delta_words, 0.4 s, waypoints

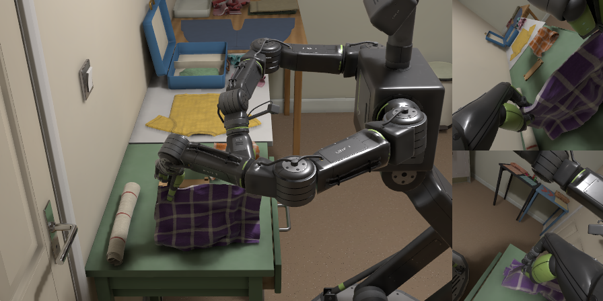R 39 874 1338, 13 99 -1, 0 -1 -100, 0, tips 11 36 124, 18 50 125, 5 51 124, -10 43 56, -22 42 51. L -174 896 1338, -25 97 0, 0 0 -100, 0, tips 14 -37 125, 24 -47 125, 7 -49 126, -10 -43 56, -22 -42 51. Base. Camera 1828, -2 50 87, 100 3 0

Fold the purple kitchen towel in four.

R right 2 down 52 away 57 tipaway 0t506523491i502485494m500492495r500500500l500500500 L right 1 down 49 away 53 tipaway 0t504477490i496510496m498511494r500500500l500500500 B500500500
